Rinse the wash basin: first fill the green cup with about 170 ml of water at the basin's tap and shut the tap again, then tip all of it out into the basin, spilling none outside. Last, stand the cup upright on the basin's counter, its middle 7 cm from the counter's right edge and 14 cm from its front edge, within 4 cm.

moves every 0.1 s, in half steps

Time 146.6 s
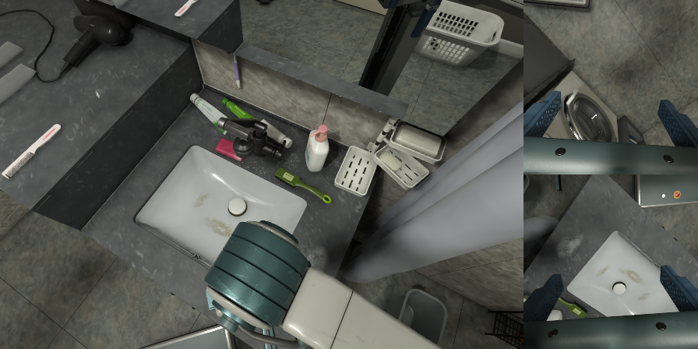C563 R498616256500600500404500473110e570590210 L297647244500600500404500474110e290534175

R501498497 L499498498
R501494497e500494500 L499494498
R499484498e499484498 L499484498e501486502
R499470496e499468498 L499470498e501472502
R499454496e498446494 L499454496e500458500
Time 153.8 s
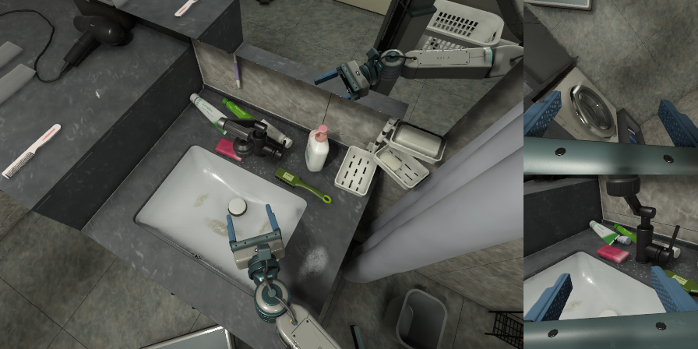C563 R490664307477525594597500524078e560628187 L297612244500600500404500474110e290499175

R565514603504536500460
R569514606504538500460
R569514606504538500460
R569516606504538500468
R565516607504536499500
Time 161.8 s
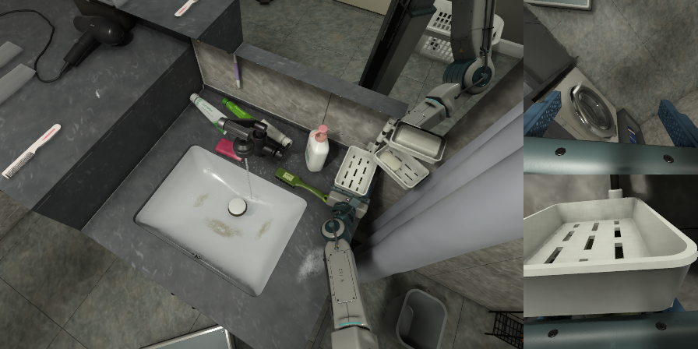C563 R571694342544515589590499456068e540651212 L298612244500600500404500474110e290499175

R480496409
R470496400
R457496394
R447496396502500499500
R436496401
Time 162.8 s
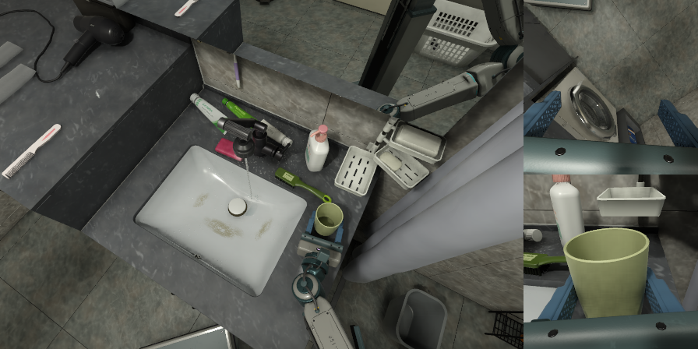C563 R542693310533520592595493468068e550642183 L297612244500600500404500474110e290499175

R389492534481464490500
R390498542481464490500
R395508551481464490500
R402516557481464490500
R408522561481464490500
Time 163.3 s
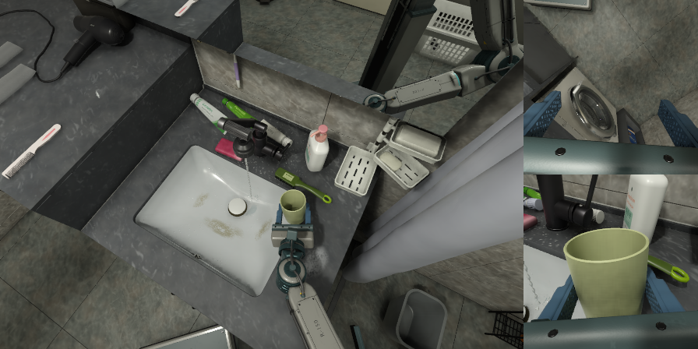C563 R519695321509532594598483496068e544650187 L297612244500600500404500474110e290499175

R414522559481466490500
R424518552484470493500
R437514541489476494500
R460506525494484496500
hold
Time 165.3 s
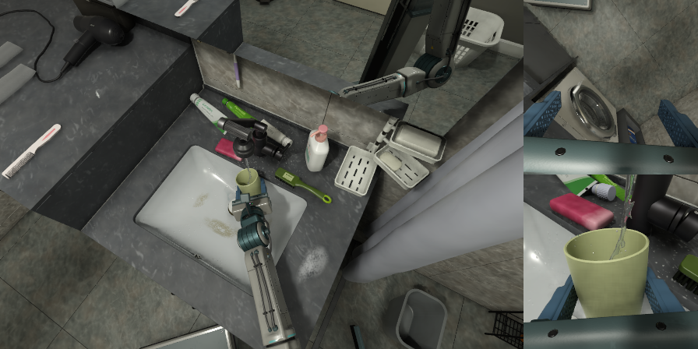C563 R487703342493542590596478517068e513670204 L297612244500600500404500474110e290499175

hold
hold
hold
hold
hold
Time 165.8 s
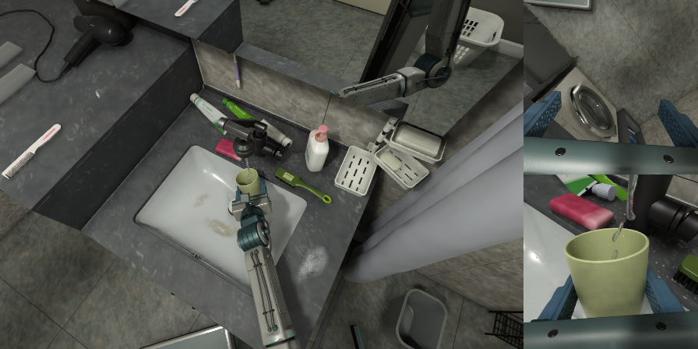C563 R487704342493542591596478517068e513670205 L297612244500600500404500474110e290499175

hold
hold
hold
hold
hold
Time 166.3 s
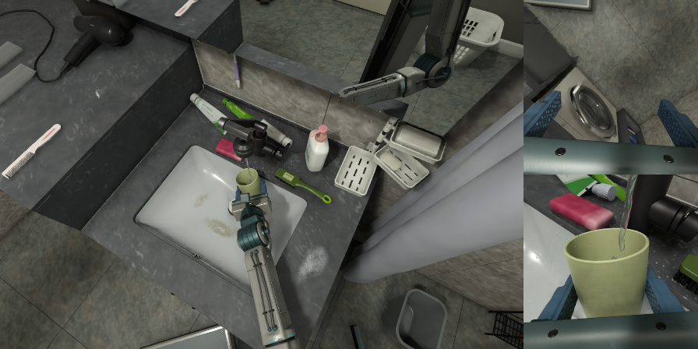C563 R487704342493542591596478517068e513670205 L297612244500600500404500474110e290499175

hold
hold
hold
hold
hold
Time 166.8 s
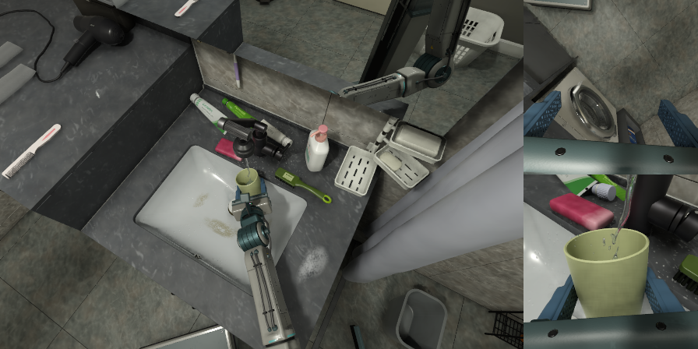C563 R487704342493542591596478517068e513670205 L297612244500600500404500474110e290499175

hold
hold
hold
hold
hold
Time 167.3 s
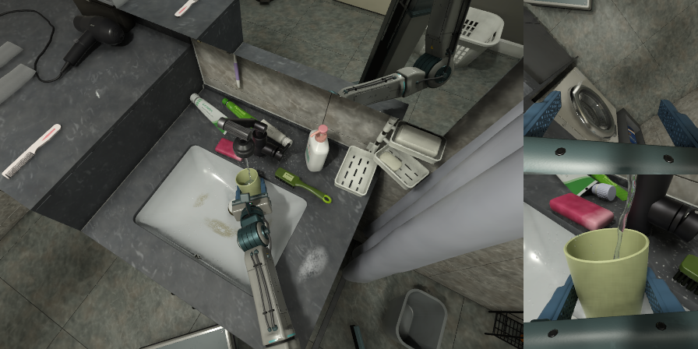C563 R487704342493542591596478517068e513670205 L297612244500600500404500474110e290499175

hold
hold
hold
hold
hold
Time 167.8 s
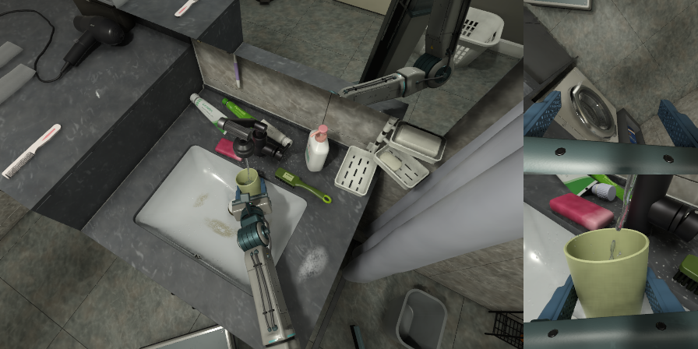C563 R487704342493542591596478517068e513670205 L297612244500600500404500474110e290499175

hold
hold
hold
hold
hold
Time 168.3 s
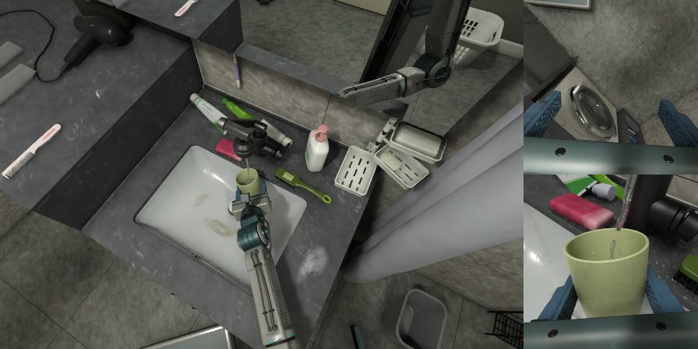C563 R487704342493542591596478517068e513670205 L297612244500600500404500474110e290499175

hold
hold
hold
hold
hold
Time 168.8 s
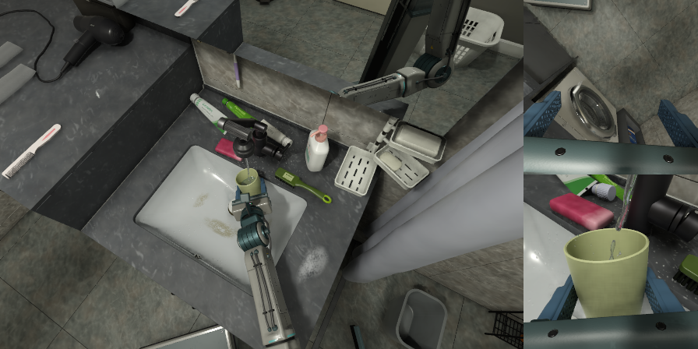C563 R487704342493542591596478517068e513670205 L297612244500600500404500474110e290499175

hold
hold
hold
hold
hold
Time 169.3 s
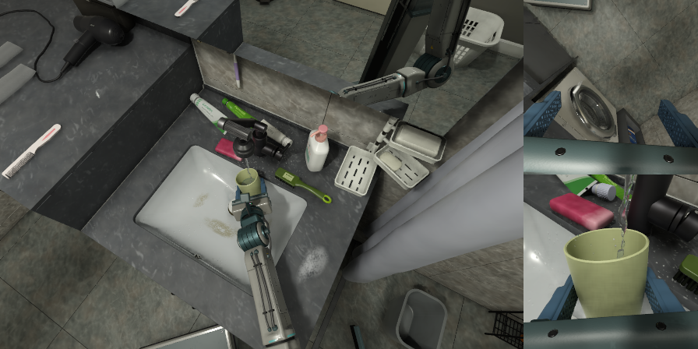C563 R487704342493542591596478517068e513670205 L297612244500600500404500474110e290499175

hold
hold
hold
hold
hold
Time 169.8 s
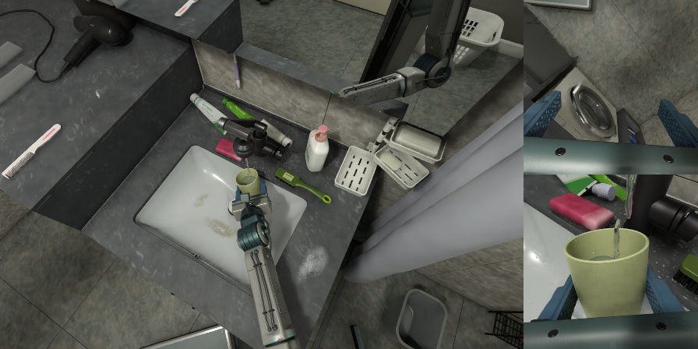C563 R487704342493542591596478517068e513670205 L297612244500600500404500474110e290499175

hold
hold
hold
hold
hold
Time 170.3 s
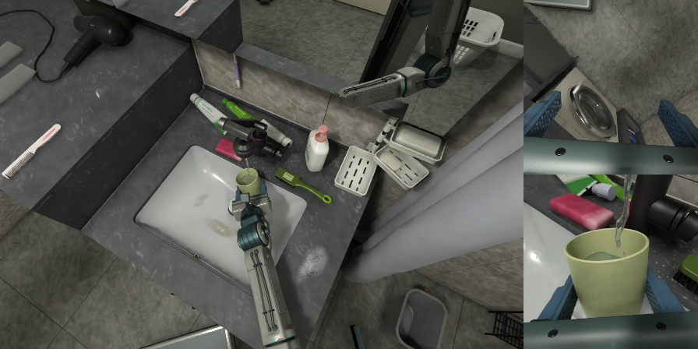C563 R487704342493542591596478517068e513670205 L297612244500600500404500474110e290499175

hold
hold
hold
hold
hold
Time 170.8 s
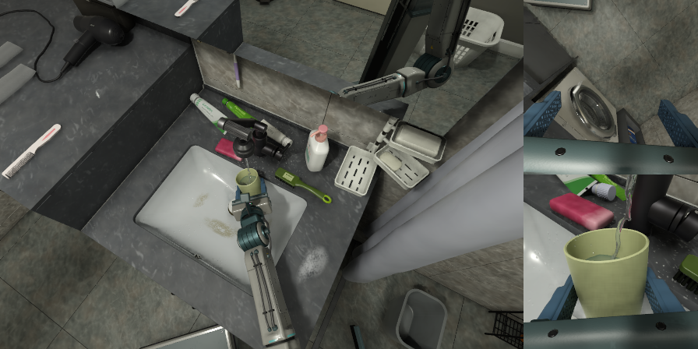C563 R487704342493542591596478517068e513670205 L297612244500600500404500474110e290499175

hold
hold
hold
hold
hold
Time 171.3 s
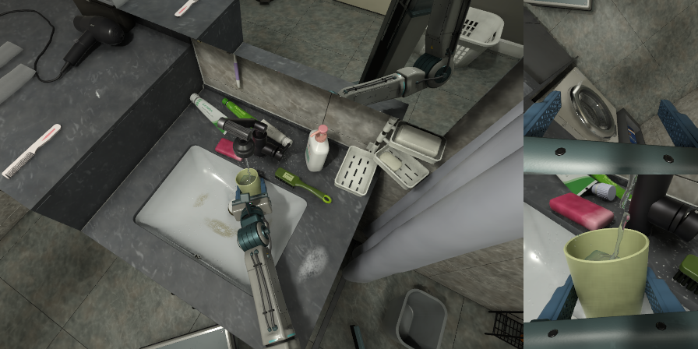C563 R487704342493542590596478517068e513670205 L297612244500600500404500474110e290499175

hold
R507496497
R534494484
R568490466502502499500
R589480449508510503500
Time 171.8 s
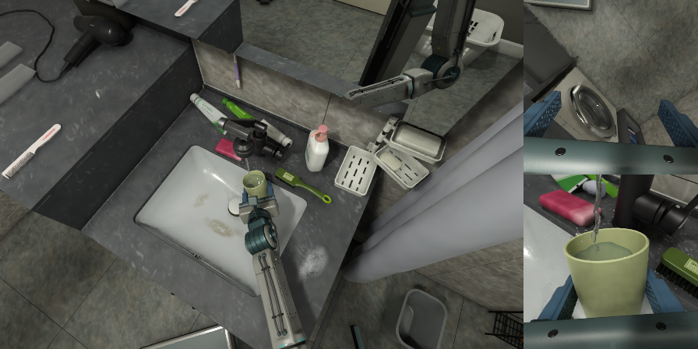C563 R495703339494542591596478516068e518668202 L297613244500600500404500474110e290499175

R595468436514520507500
R587460426517528510500
R578456417520530511500
R572452412522530511500
R570454411522530511500
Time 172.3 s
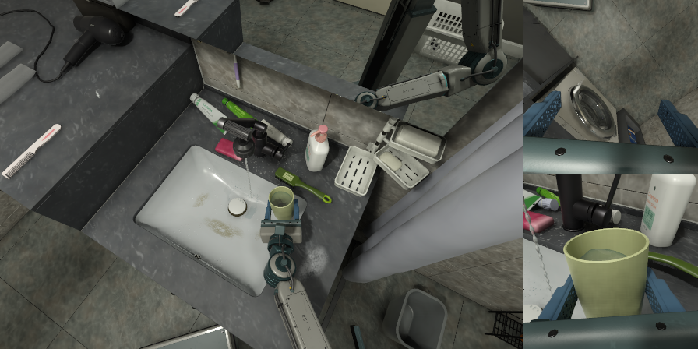C563 R514695321510530595599486494068e536656188 L297612244500600500404500474110e290499175

R576460415522530513500
R583472421522530513500
R585484433522528511500
R580494446518526508500
R567504458513522506500
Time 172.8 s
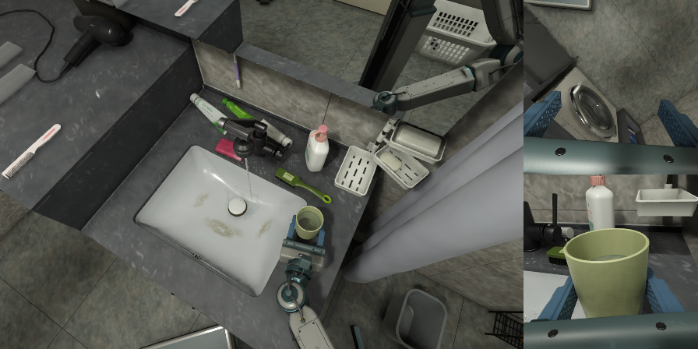C563 R532691306528517594596497472068e547645178 L298612244500600500404500474110e290499175

R552512468510516504500
R531518481
R515520490
R502512495
R500504496500502500500
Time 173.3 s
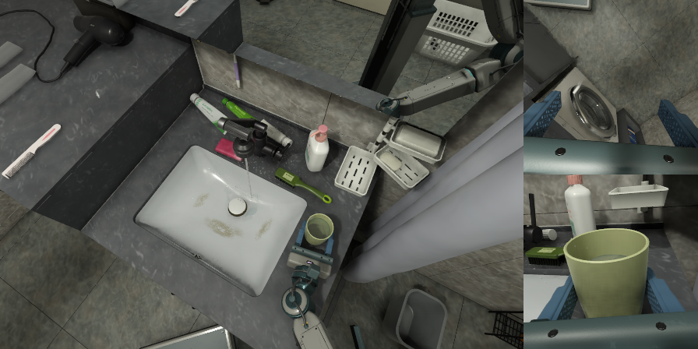C563 R537694303533514593594500467068e546645176 L297612244500600500404500474110e290499175

hold
R499502498
hold
R499502498500500500524
hold
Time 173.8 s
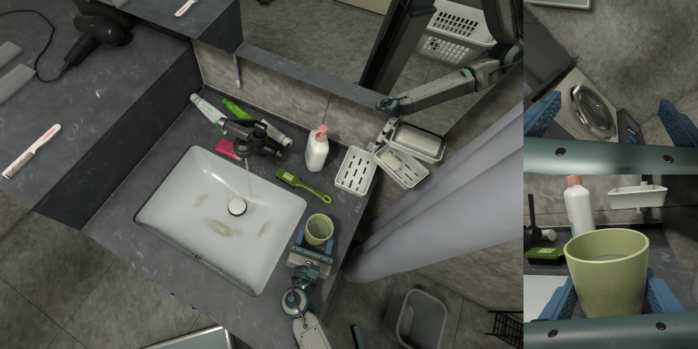C563 R537694303534514593594500466068e546646176 L297612244500600500404500474110e290499175

hold
hold
hold
hold
R501490497
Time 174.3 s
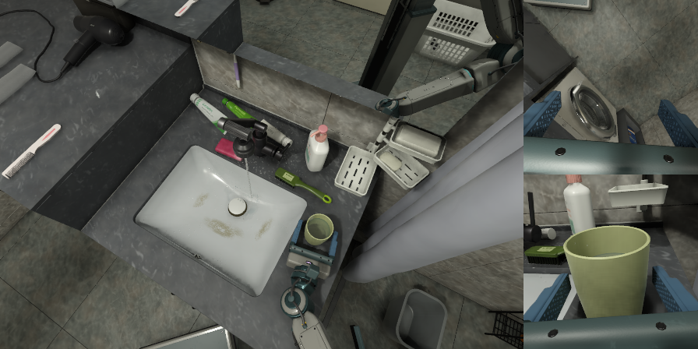C563 R537695303534514593594500466092e545646176 L297612244500600500404500474110e290499175

R500462494498498501500
R496432489498496501500
R492406486498492501500
R488394492498492501500
R476404521496490501500
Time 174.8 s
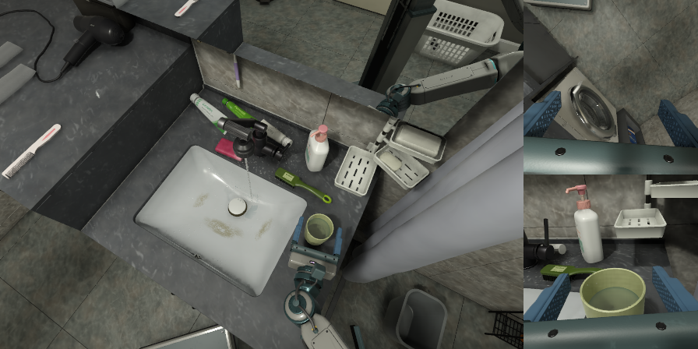C563 R536678301529516594595500470092e559629180 L298612244500600500404500474110e290499175

R463426554496490501500
R456458583496492501500
R451480597498492501460
R448494605498492501460
R447498608498492501460
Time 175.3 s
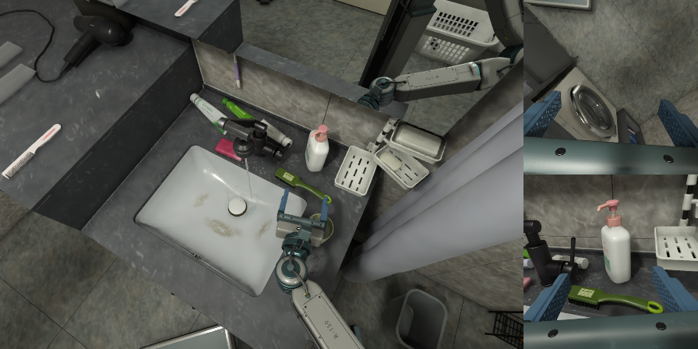C563 R526671321523519595597500476092e556635191 L297612244500600500404500474110e290499175

R447500608498490501500
R448500605498490501500
R451500597498492501460
R457500586498494501476
R472500554498494501500
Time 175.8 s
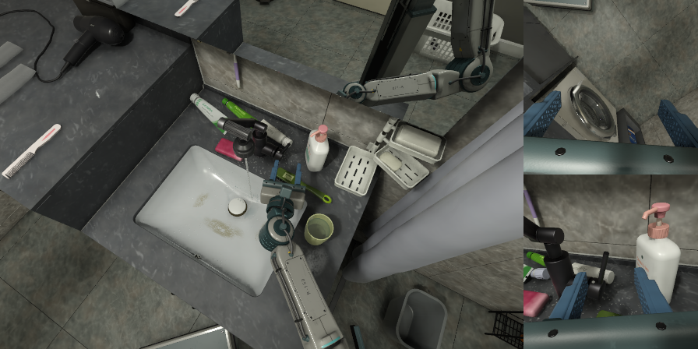C563 R515672344518521596598500482049e536656204 L297612244500600500404500474110e290499175

R486498523
hold
hold
hold
hold
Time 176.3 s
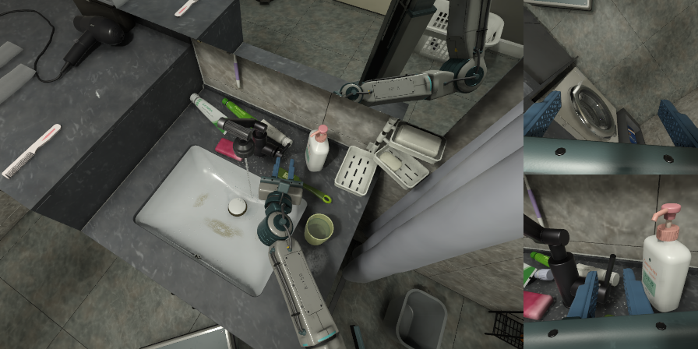C563 R514672345516521596599500484028e534657207 L297612244500600500404500474110e290499174

hold
R500498500
hold
R503498497
hold
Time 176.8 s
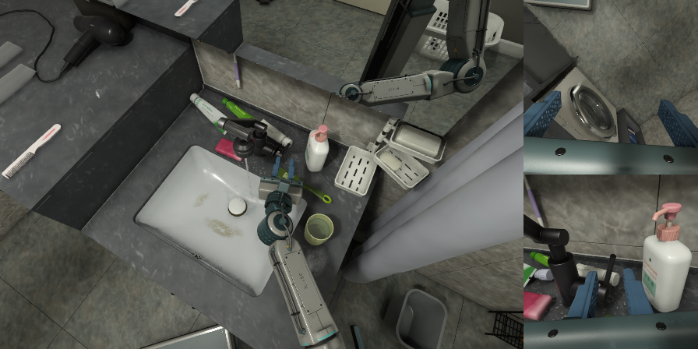C563 R514672345516521596599500484028e534657207 L297612244500600500404500474110e290499175

hold
hold
R506502526
R513506553500502500500
R515512576
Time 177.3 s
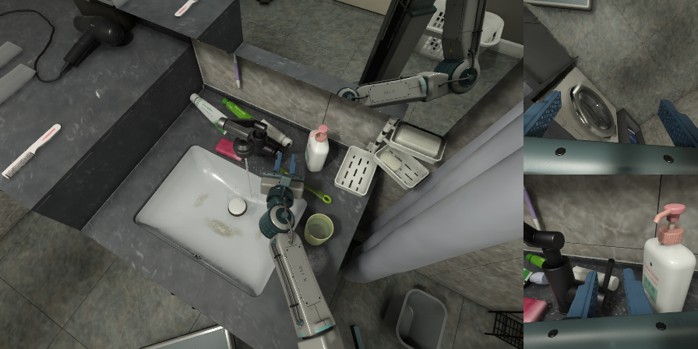C563 R516673351517521596599500483028e532658210 L297612244500600500404500474110e290499175

R514514578
R512512568
R508508553
R500502532
R490498517
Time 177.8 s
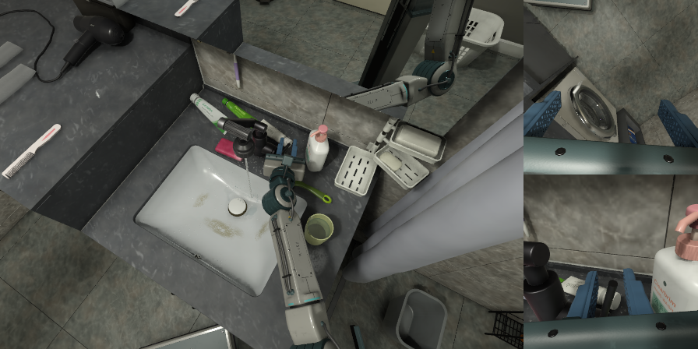C563 R517676365517521596598500483028e524661222 L297612244500600500404500474110e290499174

R482498509 L500498496
R478496509
R480498510
R482500509
R487500505
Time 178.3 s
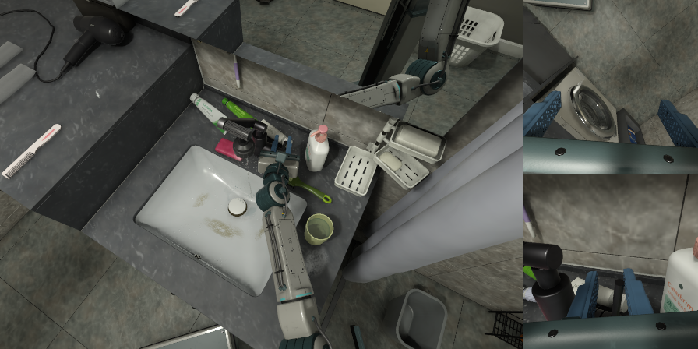C563 R513675367517521596598500483028e519662225 L298612244500600500404500474110e290499175

R493498503
R496498500
hold
hold
hold
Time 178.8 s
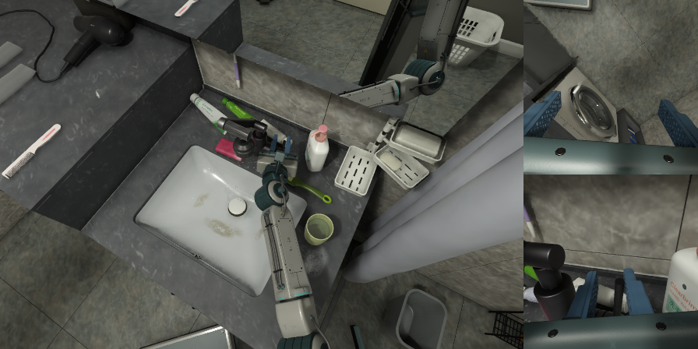C563 R513676367517521596598500482029e518663225 L298612244500600500404500474110e290499175

R506498493
R513498488
R513496484
R506492478
R498488458
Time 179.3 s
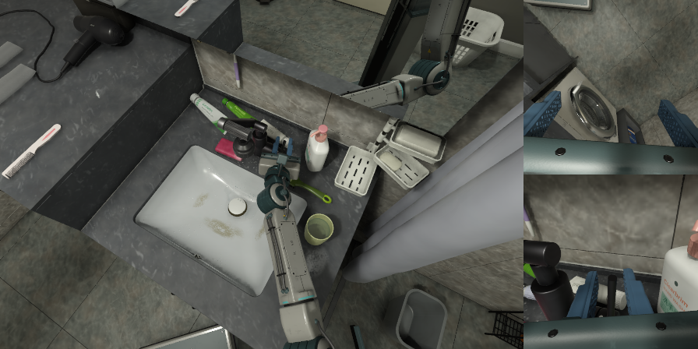C563 R514675365517521596598500483028e521662223 L297612244500600500404500474110e290499175

R492484437
R489480414
R491480398500500500540
R501484385500504500540
R512488381498508501540
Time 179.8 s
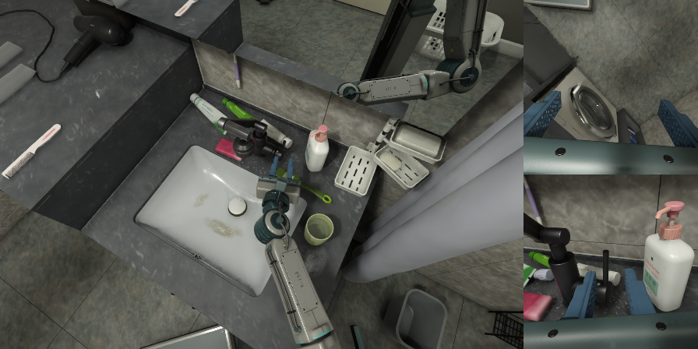C563 R513672343518522596598500481042e532659207 L297612244500600500404500474110e290499175

R520494380496510501540
R525498380496510501540
R530500382496510501530
R536502382498510501500
R544504385498510501500
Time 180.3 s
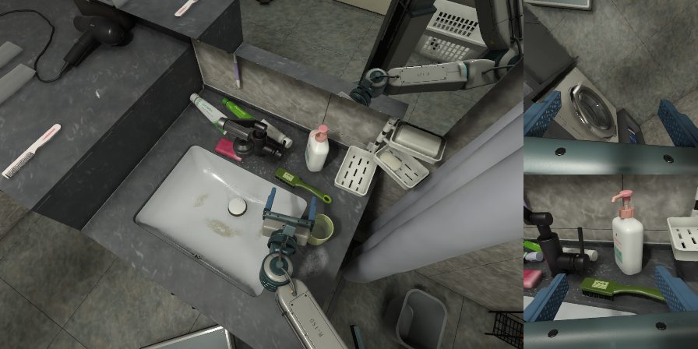C563 R520672317525525594597500474098e549644190 L297612244500600500404500474110e290499175

R552506388496510501500
R555508396496510501500
R554510405496510500500
R548510420497508499500
R541506436498508501500
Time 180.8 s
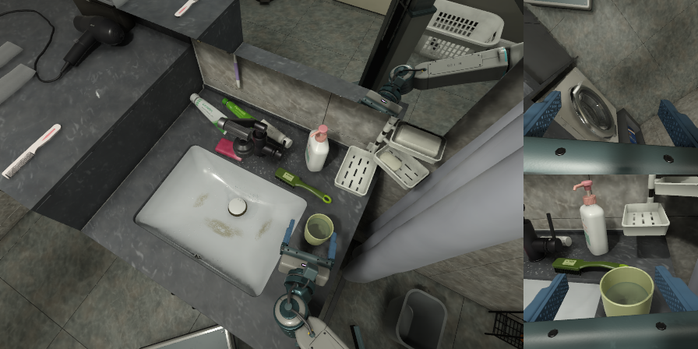C563 R531675295531527591595500468098e565618186 L298612244500600500404500474110e290499175

R527502459
R513500480
hold
hold
hold
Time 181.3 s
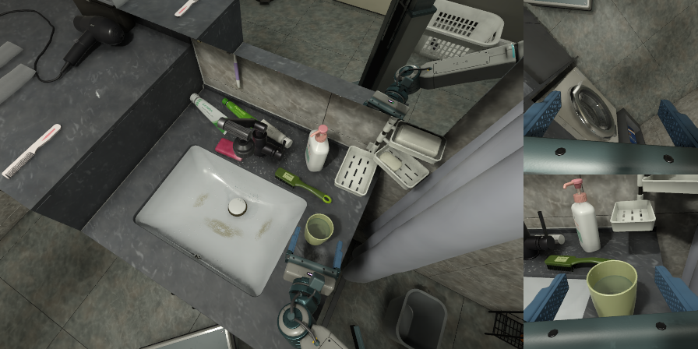C563 R533675292533528590594500466098e568611187 L298612244500600500404500474110e290499175

R506518510
R512540523499500498500
R516558534
R516564539
R513562538
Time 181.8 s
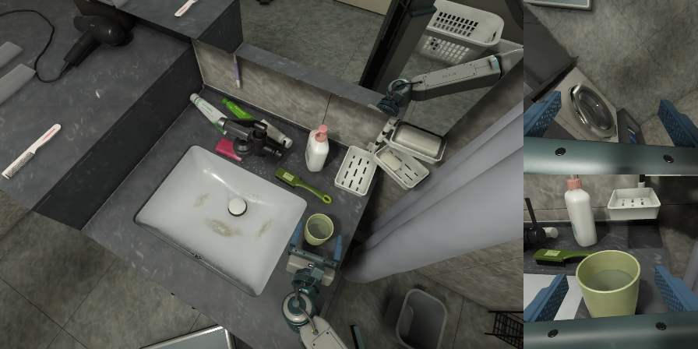C563 R536686298533528590594500466098e561626180 L298612244500600500404500474110e290499175

R512556534
R509544527
R507534519
R504518509
hold
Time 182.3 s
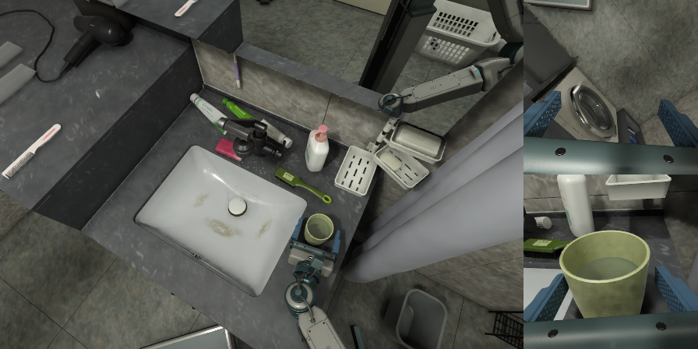C563 R538694304533528590594499466098e552639179 L297612244500600500404500474110e290499175

R500498500
R499498498500500500460
R499498498500500500460
R499498498500500500460
R500496500500500500462
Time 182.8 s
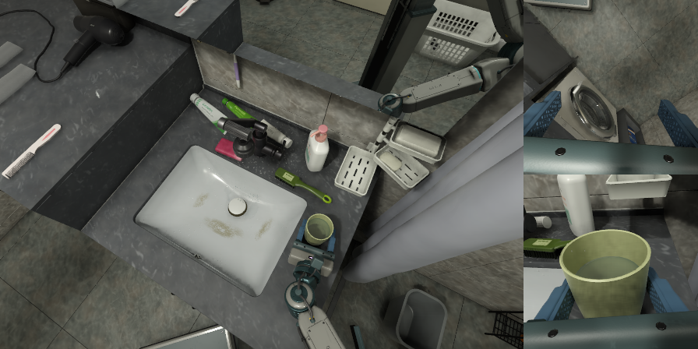C563 R538695304533528590594499466069e552640179 L297612244500600500404500474110e290499175

hold
hold
hold
hold
hold
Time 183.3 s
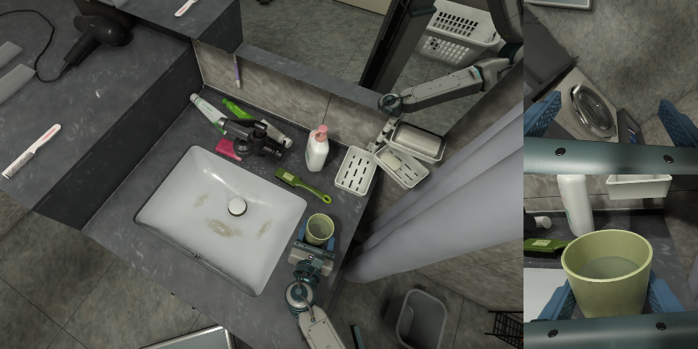C563 R538695304533528590594499466069e552640179 L298612244500600500404500474110e290499175

hold
hold
hold
R499496496
hold
